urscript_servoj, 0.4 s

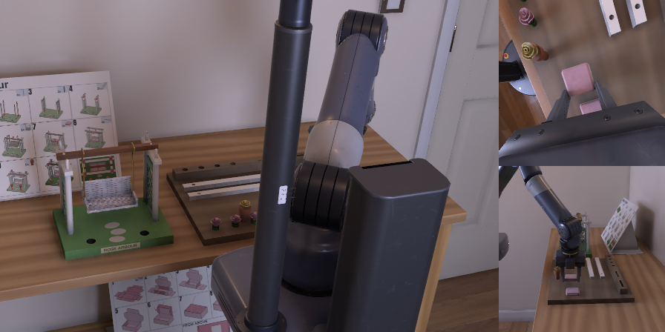R joints 36 60 75 16 55 -134, 479 -245 60, 1 27 -96, 100 -4 0, 49. Torso joints 567. Base. Camera -956 584 1021, 80 -34 -49, -35 -93 8
servoj([0.6332, 1.0401, 1.3103, 0.2761, 0.9674, -2.3381])
rq_move(141)
set_torso([0.567])
set_base([0.000, 0.000, 0.0000])

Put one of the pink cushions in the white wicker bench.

servoj([0.5634, 0.7782, 1.5578, 0.3459, 0.9020, -2.0348])
rq_move(148)
set_base([0.000, 0.000, 0.0005])
